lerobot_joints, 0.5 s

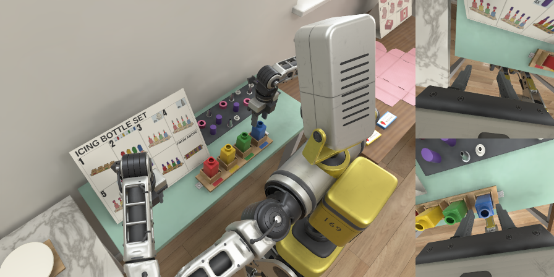R joints 90 49 -85 126 -86 95 -99, 341 -157 126, 0 0 -100, -6 -100 0, 49. L joints 114 87 -95 122 101 -105 34, 320 370 193, 1 0 -100, -5 -100 0, 57. Torso joints 414. Base. Camera -37 497 947, 43 -43 -79, -70 -71 0
{"right_j1.pos": 90.4, "right_j2.pos": 48.8, "right_j3.pos": -84.5, "right_j4.pos": 126.4, "right_j5.pos": -86.3, "right_j6.pos": 94.5, "right_j7.pos": -99.0, "right_grip.pos": 44, "left_j1.pos": 114.3, "left_j2.pos": 86.7, "left_j3.pos": -95.2, "left_j4.pos": 121.7, "left_j5.pos": 101.0, "left_j6.pos": -105.2, "left_j7.pos": 33.7, "left_grip.pos": 52, "t1.pos": 413.9, "forward.pos": 0.0, "left.pos": 0.0, "turn_left.pos": 0.0}

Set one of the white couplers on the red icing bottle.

{"right_j1.pos": 86.4, "right_j2.pos": 44.3, "right_j3.pos": -86.3, "right_j4.pos": 104.8, "right_j5.pos": -92.2, "right_j6.pos": 91.8, "right_j7.pos": -116.4, "right_grip.pos": 28, "left_j1.pos": 114.3, "left_j2.pos": 86.7, "left_j3.pos": -95.2, "left_j4.pos": 121.7, "left_j5.pos": 101.0, "left_j6.pos": -105.2, "left_j7.pos": 33.7, "left_grip.pos": 52, "t1.pos": 413.9, "forward.pos": 0.0, "left.pos": 0.0, "turn_left.pos": 0.0}
